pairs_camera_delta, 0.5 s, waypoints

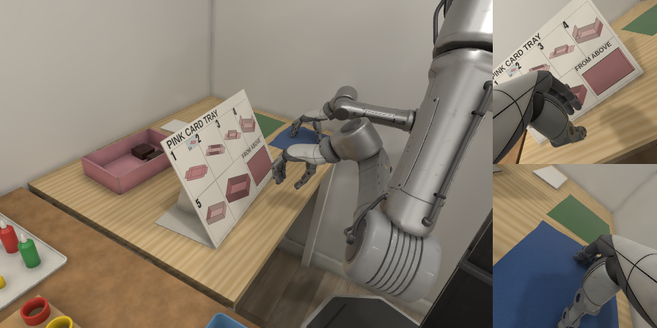R 244 -101 1332, -9 83 55, -82 -38 43, 104, tips 9 -10 133, 25 110 136, 7 111 136, -12 111 132. L 120 43 891, -22 77 60, 86 45 -26, 30, tips 15 -28 134, 25 -74 136, 7 -74 135, -11 -75 132. Base. Camera 630, 7 -84 -54

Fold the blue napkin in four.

R: position x=+0 y=+2 z=+1 rotation rx=+0.1 ry=-0.1 rz=+0.4 grip=-54 thumb thumb_x=+2 thumb_y=+40 thumb_z=+3 index index_x=-1 index_y=-21 index_z=+2 middle middle_x=+0 middle_y=-13 middle_z=+0 ring ring_x=+0 ring_y=-7 ring_z=+0 | L: position x=+0 y=+0 z=+0 grip=+1 thumb thumb_x=+0 thumb_y=+0 thumb_z=+0 index index_x=+0 index_y=+0 index_z=+0 ring ring_x=+0 ring_y=+0 ring_z=+0 | base forward=+0 left=+0 turn_left=+0.0
